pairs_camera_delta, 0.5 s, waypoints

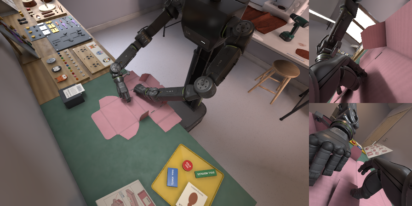R -179 -29 988, 11 79 60, 41 52 -75, 47, tips 13 10 104, 20 70 105, 6 70 105, -8 34 55, -18 32 50. L -120 -80 1061, -44 30 85, 60 80 3, 0, tips 12 -38 99, 22 -41 105, 4 -39 103, -8 -35 50, -18 -34 46. Base. Camera 1629, 4 -56 -83

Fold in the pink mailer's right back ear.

R: position x=-2 y=-4 z=-4 rotation rx=+0.1 ry=+0.1 rz=+0.3 thumb thumb_x=+0 thumb_y=+0 thumb_z=+1 index index_x=+0 index_y=+0 index_z=+0 middle middle_x=+0 middle_y=+0 middle_z=+0 little little_x=+0 little_y=+1 little_z=-1 | L: position x=+0 y=+3 z=+6 rotation rx=-0.4 ry=+0.1 rz=-0.2 thumb thumb_x=-5 thumb_y=+3 thumb_z=+0 index index_x=+0 index_y=+1 index_z=+0 middle middle_x=+0 middle_y=-1 middle_z=+0 ring ring_x=+0 ring_y=+0 ring_z=+0 little little_x=+1 little_y=+0 little_z=-1 | base forward=+0 left=+0 turn_left=+0.0
